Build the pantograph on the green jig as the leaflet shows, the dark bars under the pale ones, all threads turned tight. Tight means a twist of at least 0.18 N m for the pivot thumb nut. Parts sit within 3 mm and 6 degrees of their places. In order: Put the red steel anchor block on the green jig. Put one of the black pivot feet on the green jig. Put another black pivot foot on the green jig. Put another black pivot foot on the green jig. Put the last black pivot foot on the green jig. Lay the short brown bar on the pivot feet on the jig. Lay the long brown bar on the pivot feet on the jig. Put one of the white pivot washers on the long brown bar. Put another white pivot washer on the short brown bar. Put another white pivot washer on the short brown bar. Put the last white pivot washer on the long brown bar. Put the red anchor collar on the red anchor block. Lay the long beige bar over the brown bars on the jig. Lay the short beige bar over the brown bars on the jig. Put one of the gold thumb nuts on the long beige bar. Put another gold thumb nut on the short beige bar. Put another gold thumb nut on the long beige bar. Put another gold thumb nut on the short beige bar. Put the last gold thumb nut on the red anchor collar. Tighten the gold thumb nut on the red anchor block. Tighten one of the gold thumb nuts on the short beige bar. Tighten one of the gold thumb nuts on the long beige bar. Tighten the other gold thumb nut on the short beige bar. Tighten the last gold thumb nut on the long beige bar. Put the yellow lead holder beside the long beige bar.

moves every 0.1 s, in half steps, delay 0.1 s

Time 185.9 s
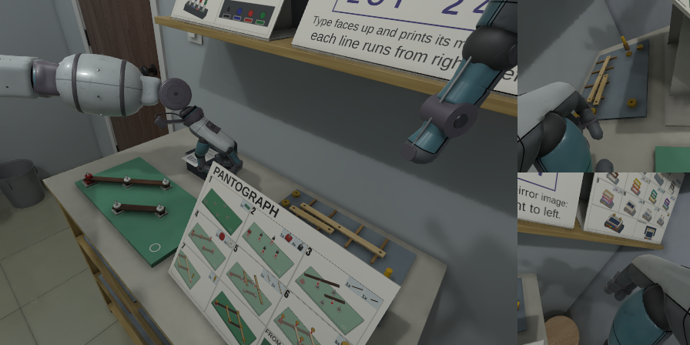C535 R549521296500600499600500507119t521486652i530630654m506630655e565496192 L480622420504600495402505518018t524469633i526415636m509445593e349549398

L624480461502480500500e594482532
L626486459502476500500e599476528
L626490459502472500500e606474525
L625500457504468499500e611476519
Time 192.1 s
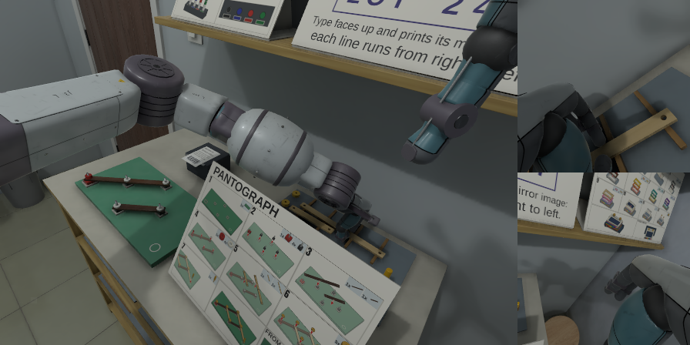C535 R549521296500600500600500507119t521486652i530630654m506630655e565496192 L573648391500600500430500428005t524462633i527428635m509446587e448554397

L500500500
L500494500t501493498m500500496
L500488500
L502478500m500500497
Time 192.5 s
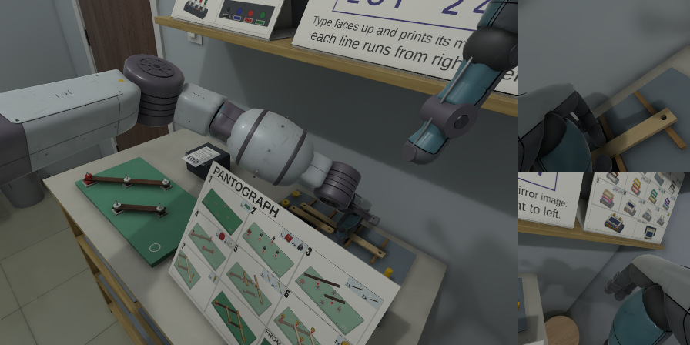C535 R549521296500600500600500507119t521486652i530630654m506630655e565496192 L573647391500600500430500428005t524462634i527428635m509446582e448554397

L500474500m500499498
L500474500
L500480500
L502488500
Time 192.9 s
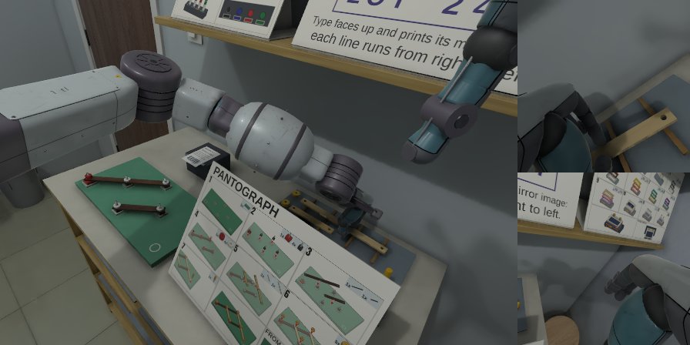C535 R549521296500600500600500507119t521486652i530630654m506630655e565496192 L573642391500600500430500428005t524462634i527428635m509445580e447552398

hold
hold
L496484501e497484503
L491466506e485478507
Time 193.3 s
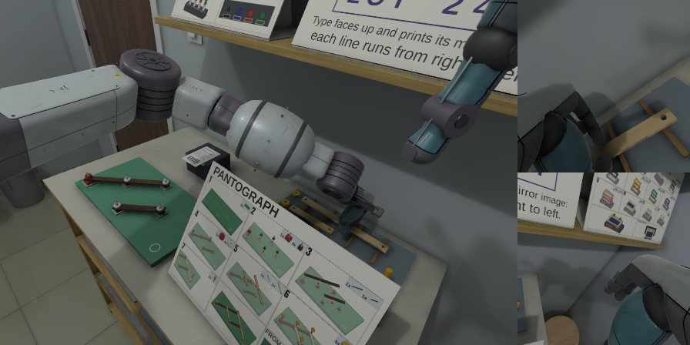C535 R549521296500600500600500507119t521486652i530630654m506630655e565496192 L574641391500600500430500428005t524462634i527428635m509445580e447551398

L472452519500504500500e464470514
L448452533498506500500
L421460551498510500500
L401476560499514502500e389484534
